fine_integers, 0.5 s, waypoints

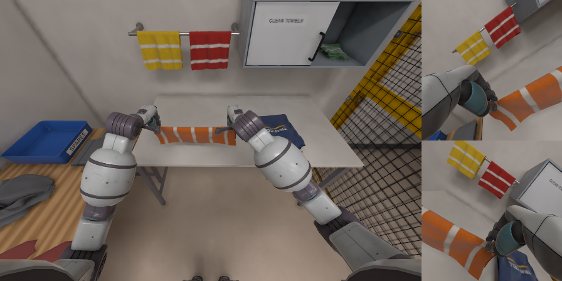R 679 -101 255, 37 1 -93, 93 1 37, 0, tips 23 44 154, 30 63 155, 6 61 154. L 676 269 258, 37 1 -93, -93 -1 -37, 0, tips 20 -44 154, 30 -62 155, 7 -63 155. Base. Head 0 48. Camera 118 0 760, 67 0 -74, 0 -100 0
67853,-10140,25549,20064,20237,3917,0,2290,4414,15411,3005,6339,15516,631,6146,15420,67628,26853,25804,-20266,19987,-3743,0,1987,-4435,15397,3011,-6199,15474,714,-6275,15508,0,0,0,-7,8361

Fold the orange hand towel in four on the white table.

60794,-10226,20672,20310,20133,3788,0,2541,8029,13901,2824,3873,14397,724,5118,14839,61216,26855,20821,-20170,20266,-3667,0,2531,-8156,13807,2784,-3897,14441,711,-5054,14874,-5,1,0,-12,8361
